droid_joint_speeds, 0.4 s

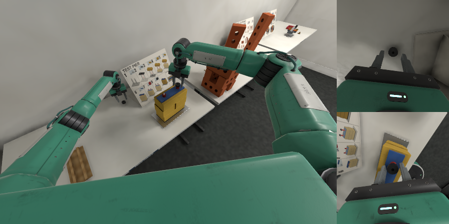R joints 88 30 -90 85 -91 88 82, 663 -139 238, 0 1 -100, -45 -89 -1, 39. L joints 60 18 -50 43 -131 88 38, 774 269 44, 0 1 -100, 38 -93 -1, 50. Torso joints 637. Base. Camera 130 -10 689, 59 -8 -80, -13 -99 0

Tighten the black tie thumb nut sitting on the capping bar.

[-0.01, 0.00, 0.00, -0.01, 0.01, 0.01, -1.93, 0.64, 0.00, 0.00, 0.00, -0.01, 0.00, -0.01, 0.00, 0.54, 0.003, 0.000, 0.000, 0.000]
